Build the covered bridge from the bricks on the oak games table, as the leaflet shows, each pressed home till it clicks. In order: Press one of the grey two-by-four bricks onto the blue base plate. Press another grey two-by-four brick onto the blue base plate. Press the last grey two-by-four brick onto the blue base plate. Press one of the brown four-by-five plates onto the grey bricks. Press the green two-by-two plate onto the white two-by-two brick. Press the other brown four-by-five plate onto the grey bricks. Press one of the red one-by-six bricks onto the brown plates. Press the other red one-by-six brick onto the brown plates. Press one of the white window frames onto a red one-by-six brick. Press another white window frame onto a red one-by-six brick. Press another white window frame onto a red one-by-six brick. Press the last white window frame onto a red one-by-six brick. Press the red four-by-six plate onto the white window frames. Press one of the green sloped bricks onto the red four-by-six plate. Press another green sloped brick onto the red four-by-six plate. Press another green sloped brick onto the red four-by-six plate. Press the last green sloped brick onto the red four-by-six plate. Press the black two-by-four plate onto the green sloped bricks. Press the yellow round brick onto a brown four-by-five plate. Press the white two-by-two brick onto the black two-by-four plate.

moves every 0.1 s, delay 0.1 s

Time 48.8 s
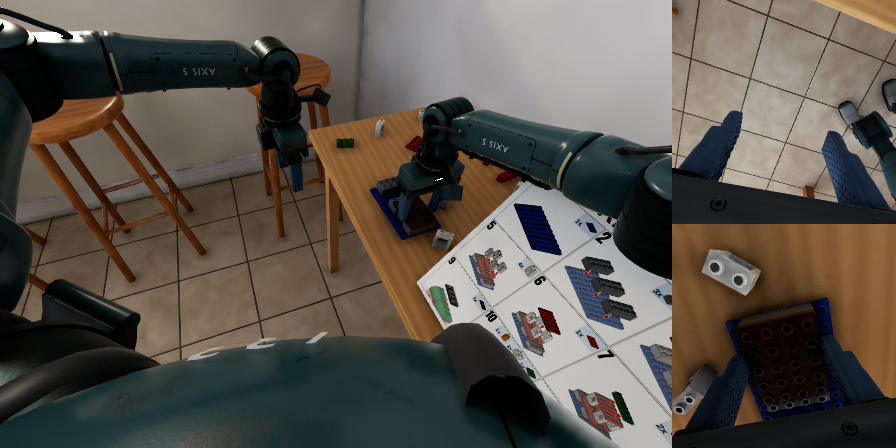C550 R544625356500600500407500464063e572549289 L477607366500600500544500410069e416537325 E522550

R500490500
R502479500500500500481
R514470499e515477498
R529464499e524475495
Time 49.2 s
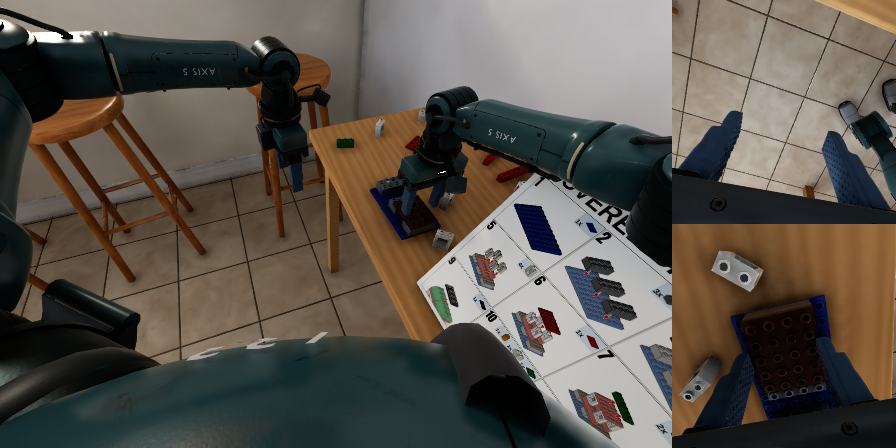C550 R544619356500600500407500463050e574547289 L477607366500600500544500410069e416537325 E522550

R544463498e532476489
R551465497
R556466497
R557467496
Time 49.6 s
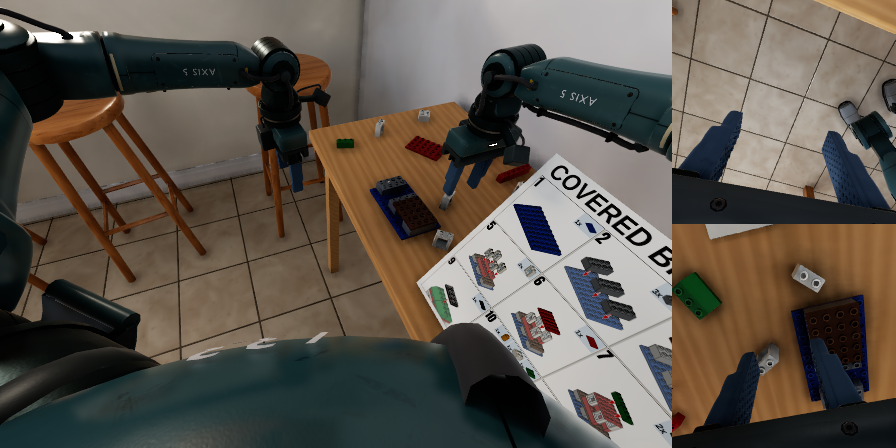C550 R563604355500600500407500464044e585537285 L477607366500600500544500410069e416537325 E522550

R558469491
R557474483500498499500
R554481471500491499500
R550488461500483500500
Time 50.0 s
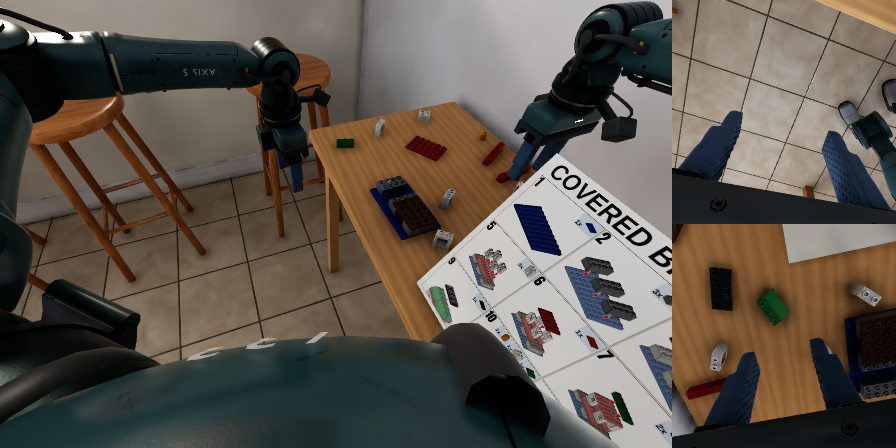C550 R587592350500600500408500462044e599531278 L477607366500600500544500410069e416537325 E522550

R544495452500479500500
R539499448500480500500
R535500443499486499500
R530500441499493500500e531497443
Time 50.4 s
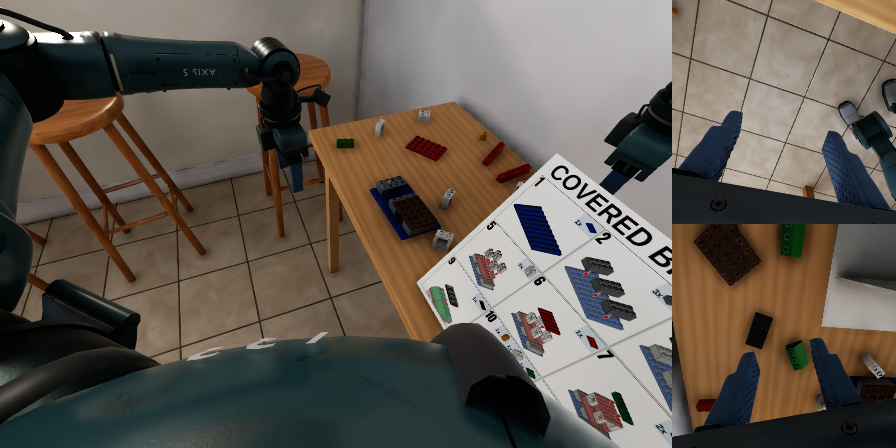C550 R605590329500600500422500438044e618528258 L477607366500600500544500410069e416537325 E522550

R526501439
R524501439500500500500
R524501438
R524503438499500500500
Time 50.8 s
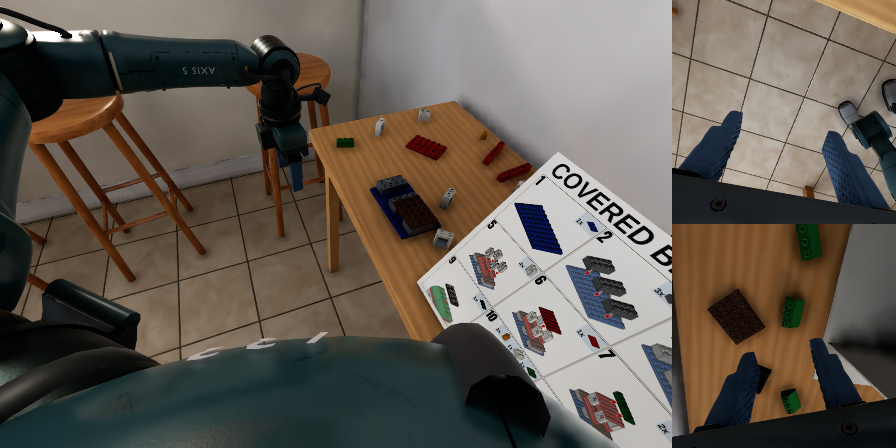C550 R616589304500600501424501435044e630528233 L477606366500600500544500410069e415537325 E522550

R526509440499497500500
R528516443499492500500
R531525447499486499500
R530532451499482499500
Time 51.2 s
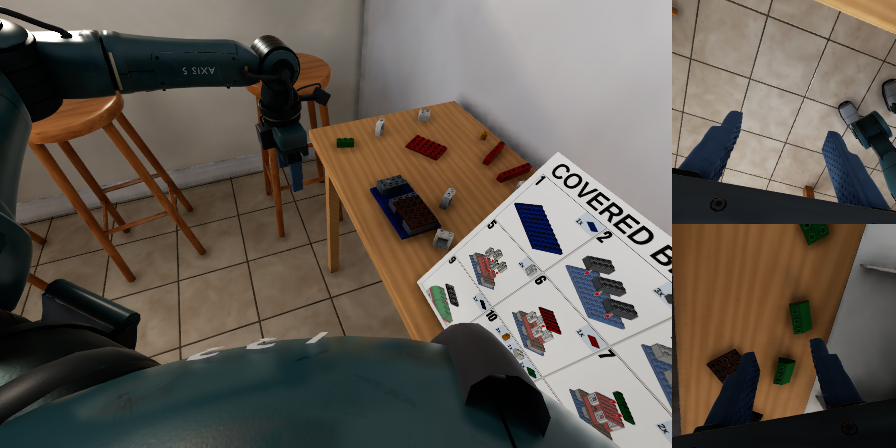C550 R627594279500600500430500429044e633535207 L477606366500600500544500410069e415537325 E522550

R524540453500481500500
R514544456500484500500
R499546461500491500500
R487543469
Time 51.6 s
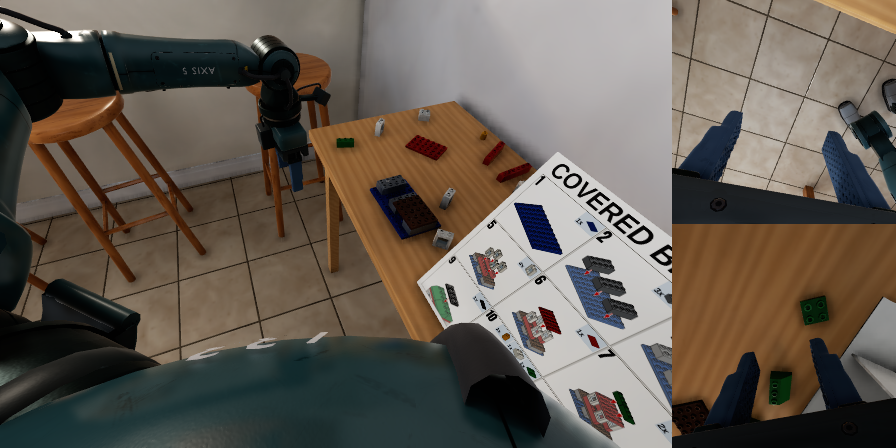C550 R635611260500600500449500414044e629542188 L477606366500600500544500410069e415537325 E522550

R487534481
R493524492
R498513498
hold
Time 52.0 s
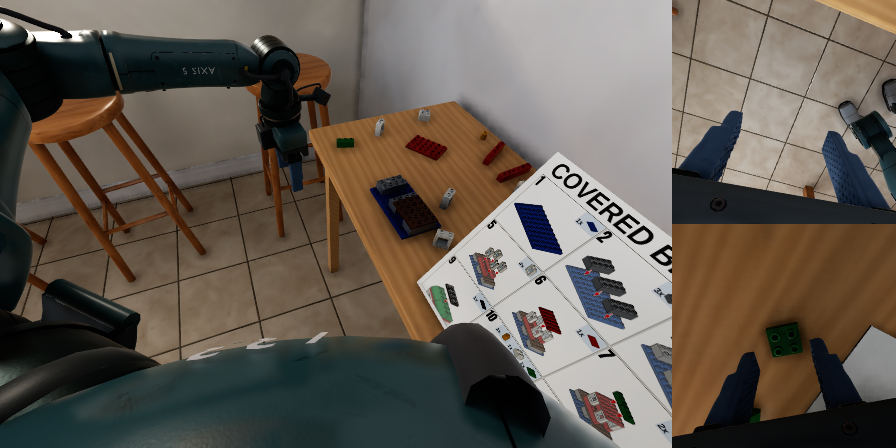C550 R631624253500600500450500413044e627543182 L477606366500600500544500410069e415537325 E522550

hold
hold
R499509501499500499500
R499518501499501498500
R499520500
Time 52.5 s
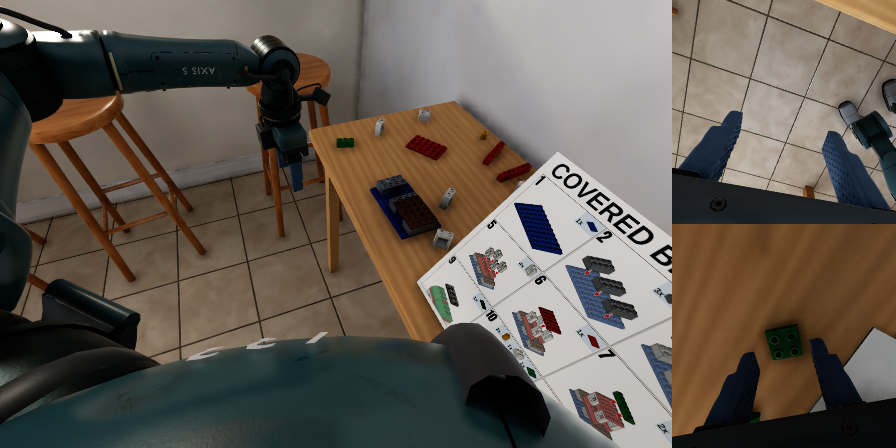C550 R631625253500600500450500414044e627543183 L477606366500600500544500410069e416537325 E522550

R500514500500500500460
R500507500500500500460
R500503500500500500460
R499500500500500500466
